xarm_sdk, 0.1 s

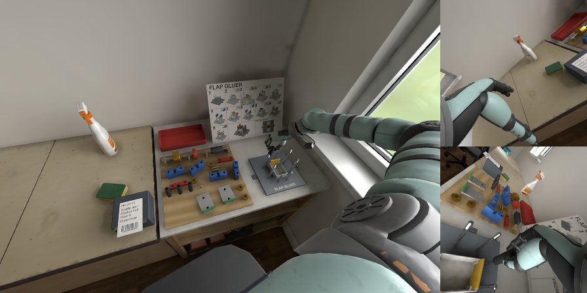R 419 -486 830, 2 -1 -100, 65 76 1, 11, tips 13 27 104, 18 51 105, 3 51 105. L 338 394 1030, -1 0 -100, -100 0 1, 81, tips 13 10 103, 18 -89 104, 3 -90 105. Base. Head -27 44. Camera 118 -38 1386, 56 -33 -76, -46 -89 5
right.set_servo_cartesian([418.7, -485.8, 830.1, 179.6, 1.2, 139.4])
right.set_gripper_position(117)
right.move_thumb(13.4, 27.1, 104.4)
right.move_index(17.8, 50.9, 105.3)
right.move_middle(3.5, 50.7, 105.2)
left.set_servo_cartesian([338.1, 394.4, 1030.4, 179.7, -0.1, -89.8])
left.set_gripper_position(850)
left.move_thumb(12.8, 10.4, 103.3)
left.move_index(17.8, -89.1, 104.2)
left.move_middle(3.5, -89.6, 105.2)
base.move(0.0, 0.0, 0.0)
head.move(-27.4, 44.2)

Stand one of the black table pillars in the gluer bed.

right.set_servo_cartesian([418.7, -485.7, 819.5, 179.6, 1.2, 139.4])
right.set_gripper_position(0)
right.move_thumb(13.9, 34.3, 102.4)
right.move_index(17.9, 45.7, 103.4)
right.move_middle(3.1, 48.0, 103.6)
left.set_servo_cartesian([338.0, 394.6, 1030.4, 179.7, -0.1, -89.8])
base.move(0.1, 0.0, 0.0)
